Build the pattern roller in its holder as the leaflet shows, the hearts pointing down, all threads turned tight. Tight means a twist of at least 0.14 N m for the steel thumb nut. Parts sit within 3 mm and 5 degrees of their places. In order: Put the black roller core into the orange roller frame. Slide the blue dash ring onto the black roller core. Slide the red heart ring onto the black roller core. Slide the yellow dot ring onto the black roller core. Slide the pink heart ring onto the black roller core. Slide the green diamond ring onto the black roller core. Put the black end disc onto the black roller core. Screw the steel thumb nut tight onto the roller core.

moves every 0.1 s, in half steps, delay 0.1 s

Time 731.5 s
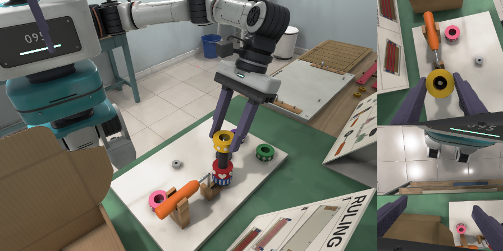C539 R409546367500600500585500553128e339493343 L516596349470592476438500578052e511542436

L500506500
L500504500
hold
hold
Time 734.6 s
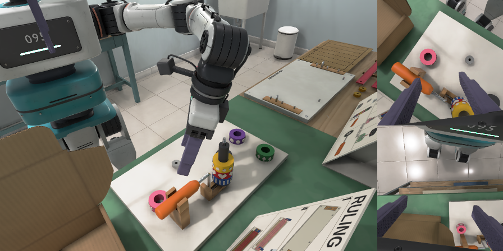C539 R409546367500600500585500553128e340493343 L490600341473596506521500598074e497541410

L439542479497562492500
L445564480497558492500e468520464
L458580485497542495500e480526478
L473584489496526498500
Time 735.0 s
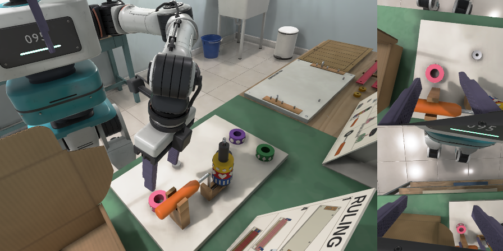C539 R409546367500600500585500553128e340493343 L477611337483598514561500579074e490545402

L487568495497512499500
L496544498
L500522500500500500500
hold
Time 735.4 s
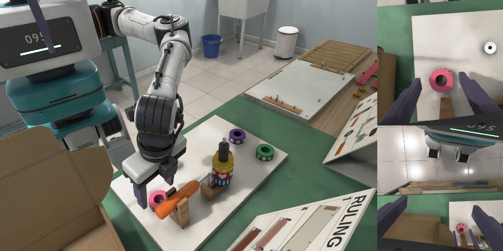C539 R409546367500600500585500553128e340493343 L475624336485598514568500574074e489551401

hold
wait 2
L502508499
L502518499
L502528499
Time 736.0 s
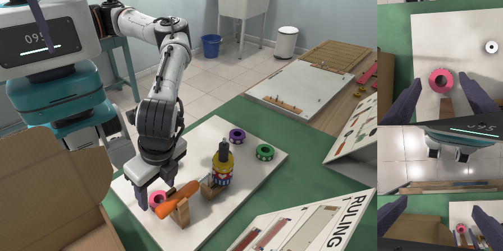C539 R409546367500600500585500553128e340493343 L475625336485598514568500574074e489552401

L502532499
L502526499
L501518502
L500508500
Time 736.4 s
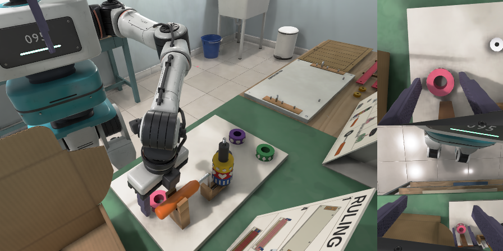C539 R409546367500600500585500553128e340493343 L475631336485598514568500574074e488555401

hold
L500500500
hold
L500500500500500500469
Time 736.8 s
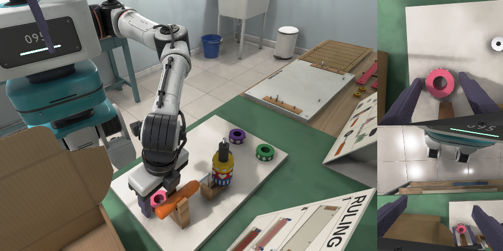C539 R409546367500600500585500553128e340493343 L475632336485598514568500574074e488555401

hold
hold
hold
hold
hold
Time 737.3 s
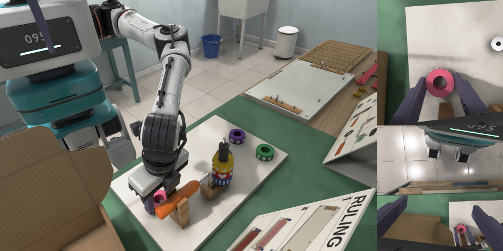C539 R409546367500600500585500553128e340493343 L475632336485598514568500574054e488555401

L500498500
L500482500
L500460500
Re502500499 L500432500e505460504
L504412502500496500500e505450504
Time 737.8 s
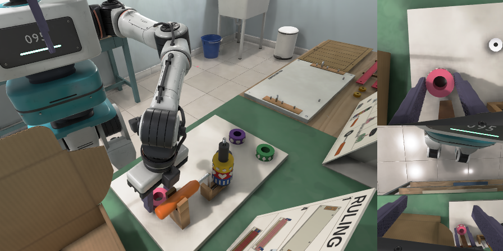C539 R409546367500600500585500553128e340493343 L475626336485598514568500574054e489551401

L516404506500480500500e513448515
L527408511500464500500
L538426513500450500500
L543446517501440502500
